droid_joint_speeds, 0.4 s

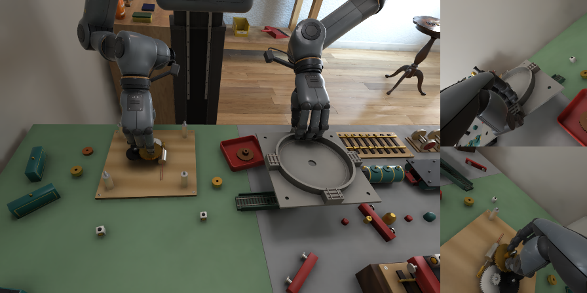R joints -9 27 -29 128 -5 -78 40, 453 -180 60, -1 0 -100, 100 -6 -1, 4, tips 16 33 123, 25 61 125, 6 45 64, -13 42 57. L joints 45 82 -84 134 -2 -55 99, 502 183 126, 25 -1 -97, -97 7 -25, 20, tips 16 -25 123, 25 -62 125, 6 -61 124, -14 -66 122. Torso joints 687. Base. Camera 903 -113 510, -68 18 -71, 17 98 9

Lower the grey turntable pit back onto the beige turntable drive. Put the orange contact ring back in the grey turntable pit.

[0.14, -0.02, 0.08, 0.24, 0.12, -0.36, -0.07, 0.89, 0.002, -0.011, 0.000, 0.001, 0.010, 0.000, 0.000, -0.003, 0.012, -0.001, -0.001, 0.009, 0.09, -0.81, -0.08, 0.12, 0.03, -0.92, -0.09, 0.95, 0.000, 0.000, 0.000, 0.000, 0.000, 0.000, 0.000, 0.000, 0.000, 0.000, 0.000, 0.000, -0.002, 0.000, 0.000, 0.000]
